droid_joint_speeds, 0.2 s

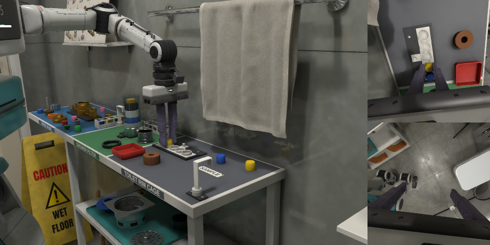R joints 30 119 -5 124 127 -97 28, 262 -390 313, 0 0 -100, 0 -100 0, 128. L joints 92 48 -111 98 89 -71 -3, 468 255 29, 0 0 -100, -80 -60 0, 23. Torso joints 340. Base. Camera 514 -765 352, 0 97 -26, 100 -1 -4

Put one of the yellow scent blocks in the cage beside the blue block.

[0.00, 0.00, 0.00, 0.00, 0.00, 0.00, 0.00, 0.00, 0.00, 0.00, 0.00, 0.00, 0.00, 0.00, 0.00, 0.74, 0.000, 0.000, 0.000, 0.00]
